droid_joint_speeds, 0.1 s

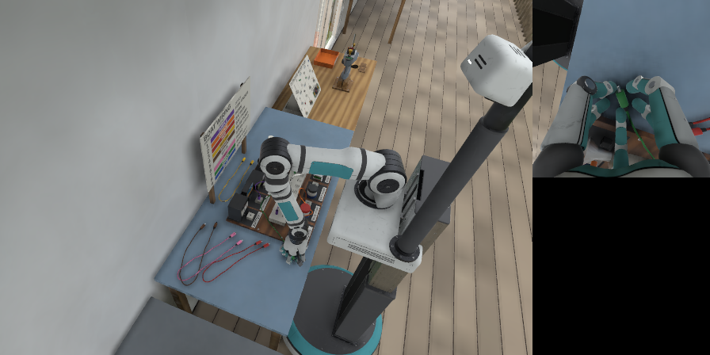R joints -19 78 124 0 -22 43, 283 76 815, 0 0 -100, 91 -42 0, 36, tips 0 -25 147, 25 -8 147, 16 21 146, -15 21 147, -25 -9 146. Torso joints 954. Base. Camera 178 816 2196, 22 -62 -76, -93 -38 4

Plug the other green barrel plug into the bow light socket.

[0.00, 0.00, 0.00, 0.00, 0.00, 0.00, 0.83, 0.000, 0.018, 0.000, -0.026, 0.006, 0.001, -0.015, -0.022, 0.001, 0.015, -0.022, 0.001, 0.022, 0.014, 0.001, 0.000, 0.000, 0.000, 0.00]
